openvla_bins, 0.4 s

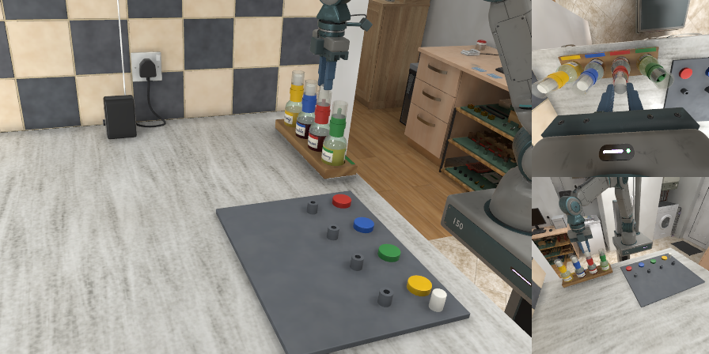R 149 -235 1281, -6 88 48, 34 47 -81, 22. Camera 603, 6 -88 -47

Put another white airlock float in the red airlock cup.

128 132 130 128 128 128 1
